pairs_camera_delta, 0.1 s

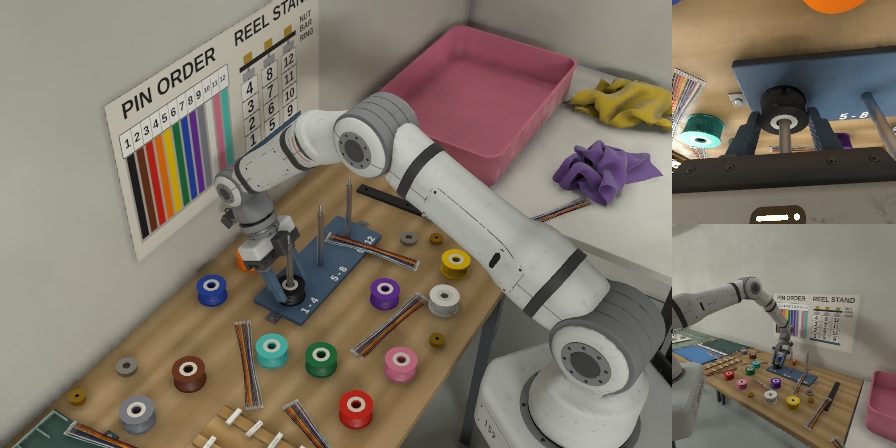R -85 114 1489, 37 83 41, 55 -55 63, 54. Base. Camera 1896, 1 -75 -66

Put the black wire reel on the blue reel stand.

position x=+0 y=+1 z=+1 rotation rx=+0.1 ry=-0.1 rz=+0.1 grip=-4 | base forward=+0 left=+0 turn_left=+0.0
